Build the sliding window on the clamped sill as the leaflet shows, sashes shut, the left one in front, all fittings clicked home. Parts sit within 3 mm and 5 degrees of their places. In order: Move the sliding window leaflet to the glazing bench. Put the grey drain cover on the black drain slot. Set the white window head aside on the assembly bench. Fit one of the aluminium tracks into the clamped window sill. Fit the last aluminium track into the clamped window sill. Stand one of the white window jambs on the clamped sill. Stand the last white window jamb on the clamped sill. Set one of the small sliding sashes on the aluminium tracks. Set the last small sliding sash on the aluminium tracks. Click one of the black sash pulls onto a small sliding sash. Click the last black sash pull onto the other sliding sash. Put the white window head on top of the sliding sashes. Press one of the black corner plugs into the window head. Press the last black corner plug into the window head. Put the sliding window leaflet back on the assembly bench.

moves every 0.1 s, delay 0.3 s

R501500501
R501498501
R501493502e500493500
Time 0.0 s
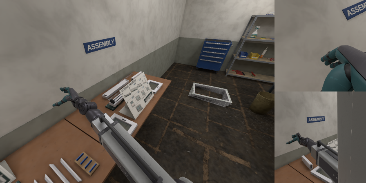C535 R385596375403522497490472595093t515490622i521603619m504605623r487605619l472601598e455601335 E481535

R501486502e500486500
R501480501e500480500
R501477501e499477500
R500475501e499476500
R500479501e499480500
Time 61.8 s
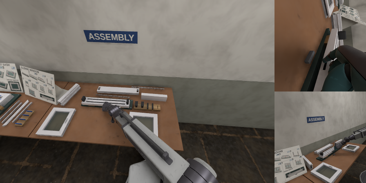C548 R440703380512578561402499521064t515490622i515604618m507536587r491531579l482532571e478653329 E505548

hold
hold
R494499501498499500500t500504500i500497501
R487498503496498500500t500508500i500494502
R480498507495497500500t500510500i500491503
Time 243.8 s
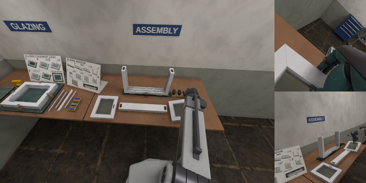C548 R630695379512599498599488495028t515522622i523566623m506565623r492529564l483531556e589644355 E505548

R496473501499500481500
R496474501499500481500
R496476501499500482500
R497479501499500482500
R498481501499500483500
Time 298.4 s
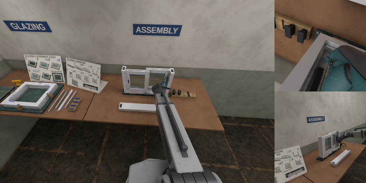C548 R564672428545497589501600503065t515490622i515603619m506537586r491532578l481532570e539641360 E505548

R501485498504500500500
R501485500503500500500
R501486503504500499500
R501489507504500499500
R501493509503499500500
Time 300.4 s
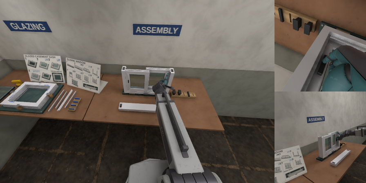C548 R564660425545487589501599514065t515490622i514603618m506537586r491532578l481532571e539635354 E505548

hold
hold
R501500500
R502501498500501502500t500504500i500497501
R505503494500502504500t500505500i500496501
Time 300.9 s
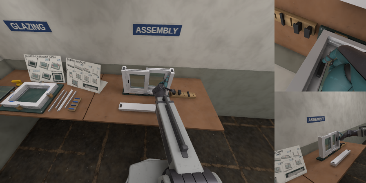C548 R563659420545486588501599515065t515490622i515603618m506537586r491532578l481532571e539635349 E505548

R509506491500504507500t500505500
R512510490501507511500t500505500i500498501
R515512491501509513500t500505500
R516512493501510515500t500504500
R515513494501510516500t500506501i500497501r500499499l501500500
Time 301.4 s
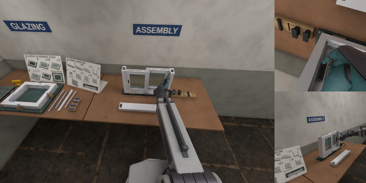C548 R566661417550490586494599516058t515495622i515599619m506537586r491532578l481532571e540635347 E505548

R515513494501510515500t501521500i501482503m500498497r500499496l501500497
R515512494501510515500t500500499i500498501m500500501r500500499l501500500
R514512494501511515500t500500499i500497501m500500501
R513513495501511515500t500489500i500506499
R512513495501510515500t500494500r500500501
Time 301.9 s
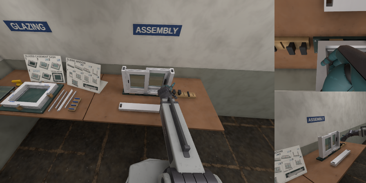C548 R574669412566504575470593522038t515510623i516589622m506536585r492531577l482532569e546635347 E505548

R512512496501510515500t500496500
R511511496501511515500
R511511496501511515500
R510511497501510515500
R510510498501510515500
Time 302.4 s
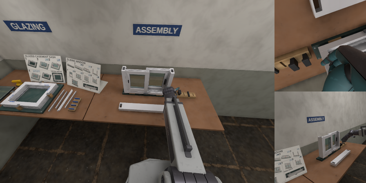C548 R581676409576523560450581532050t515500622i516594621m506536587r492531578l482532570e553636348 E505548

R509509498502511515500
R509509498502511515500
R509509499501511515500
R509509499502511515500
R509508500502510515500
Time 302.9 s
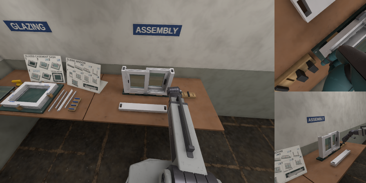C548 R586683406578544545438563546050t515500622i516594621m506536587r492531578l482532570e560636349 E505548

R509507501502510515500
R509506502502511515500
R510505503502511514500
R510505505503510514500
R512504507504510515500
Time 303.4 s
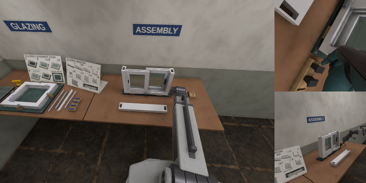C548 R591688405570564532434542562050t515500622i516594621m506536587r492531578l482532570e569637351 E505548

R514503509504510515500
R517502511504511514500
R520501514504511514500
R525501518505511514500
R531501522505511513500
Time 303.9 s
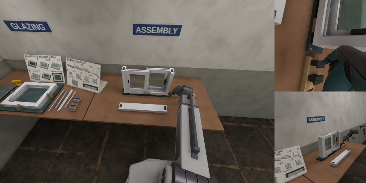C548 R597690408555580523439519577050t515500622i516594621m506536587r492531578l482532570e579638354 E505548

R533502523504512512500
R533504521502513512500
R530505518501514512500
R526505515500514512500
R522506512498513512500
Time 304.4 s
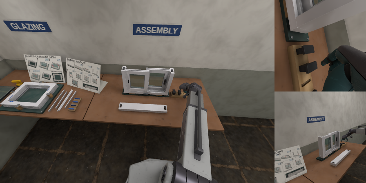C548 R611692419538591519456500590050t515500622i516594621m506536587r492531578l482532570e596640363 E505548

R519507510498513511500
R518507508498514511500
R517508507497514512500
R516509507497513511500
R514510506497512510500
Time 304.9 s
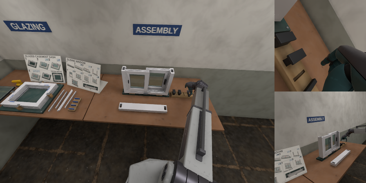C548 R624695426519598509482495598050t515500622i516594621m506536587r492531578l482532570e610642372 E505548

R511510504497510508500
R508510503498507505500
R504508502499504503500
R501504501
hold
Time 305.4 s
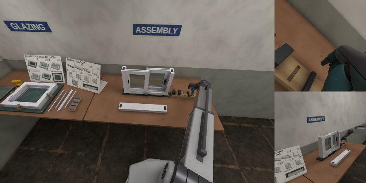C548 R631701428501600501505499600050t515500622i516594621m506536587r492531578l482532570e619646378 E505548

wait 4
R499499501
hold
hold
hold
R500505500500501500500
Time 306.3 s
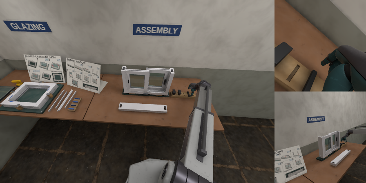C548 R631702428500600500507500600050t515500622i516594621m506536587r492531578l482532570e620647379 E505548

R500510499
R500512500
R500512500
R500510500
R500507500
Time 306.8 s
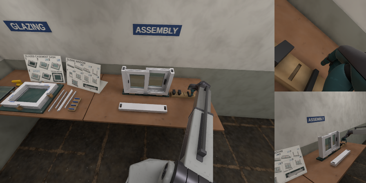C548 R631705428500600500508500600050t515500622i516594621m506536587r492531578l482532570e620649379 E505548

hold
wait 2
Rt500504500i500497501
Rt500505500i499495501
Rt500505500
Rt500504500i499495501
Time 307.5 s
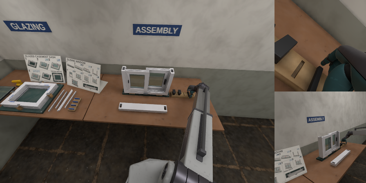C548 R631709428500600500508500600050t515500622i516594621m506536587r492531578l482532570e620653379 E505548

Ri500495501
Rt500502500i500495501
Rt500502500i500495501
Rt500502500i500494500
Rt500502500i500499500
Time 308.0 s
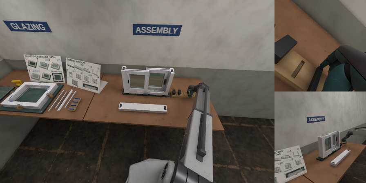C548 R631709428500600500508500600040t515507622i515586623m506536587r492531578l482532570e620653379 E505548

Rt500506500i500492501m500500499r500499498
Rt501516499i501483500m500498496r500499496l501499497
Rt501524496i502474498
Rm500498496r500499496l502499496
Rt501525496i502474498m500498496r500499496l502500496
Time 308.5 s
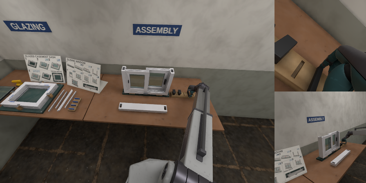C548 R631709428500600500508500600037t515508622i515584623m506536586r492531578l482532570e620653379 E505548

Rt502525496m500498496r500499496l502500496
Rm500499496r500499496l501499496
Rt502524496m501499496r500499496l500499496
Rm501499496r500499496
Rm500499496r500499496l500500498
Rm500499496r500499496l501501498
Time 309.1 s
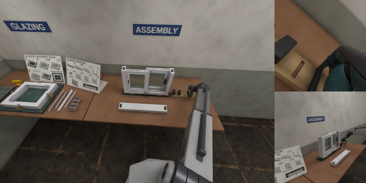C548 R631709428500600500508500600033t515509622i515583623m506533579r492529572l484531563e620653379 E505548

hold
Rm500500497r500500496l500501498
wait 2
R500495500m500501498r500501498
R500489500
R498484498499499499500
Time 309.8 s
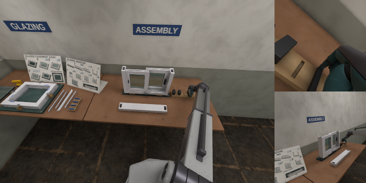C548 R631709428500600500508500600033t515509622i515582623m507531571r492528565l483531557e620653379 E505548

R494482496499497497500
R488480492498493494500
R484477487497489492500
R480477484496487490500
R478479483496486489500
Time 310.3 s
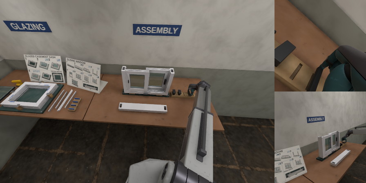C548 R630702427502600500506500600033t515509622i515582623m507532569r492529564l483531556e619647378 E505548

R477481483495486489500
R477482483495486489500t500525496
R476483483495486489500
R476484483495487489500
R475484484495487490500
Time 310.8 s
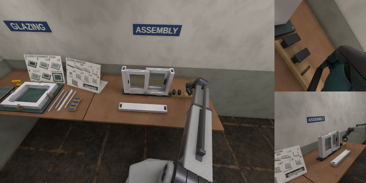C548 R620690418522598496482508598033t515509622i515582623m507532569r492529564l483531556e606635372 E505548

R474484484495486490500
R473485484494486489500
R473486485494487489500
R471487486495487489500
R468486486495486489500
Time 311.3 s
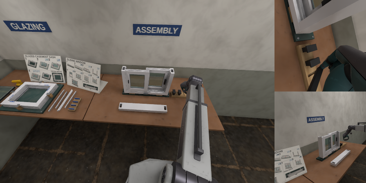C548 R606681409543590497460522589033t514509622i515582623m507532569r492529564l483531556e590626364 E505548

R465486487494487489500
R462488489495487489500
R460489492496487488500
R459489493496487488500
R457490496496487488500
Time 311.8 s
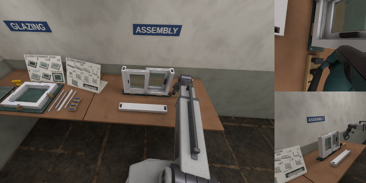C548 R590672400562578502446541573033t514509622i515582623m507532569r492529564l483531556e570620357 E505548

R457492498497486489500
R458494501498486489500
R459495503499486489500
R461496505500486489500
R463497506500485489500
